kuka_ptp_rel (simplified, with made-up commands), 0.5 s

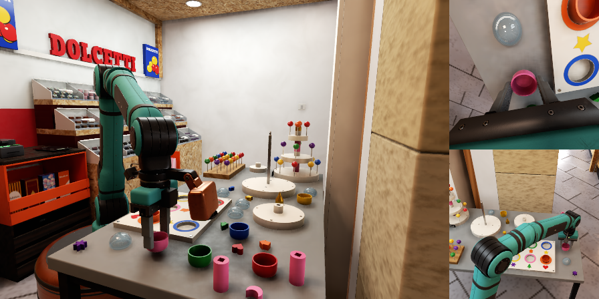R joints 18 15 96 0 68 -38, 754 -227 819, 0 0 -100, -34 94 0, 50. Camera 1222 -545 1101, -64 75 -15, 76 65 1

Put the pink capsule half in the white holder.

PTP_REL {A1 -3.72, A2 -8.29, A3 8.23, A4 0.08, A5 0.27, A6 7.81}
GRIP(46.7)
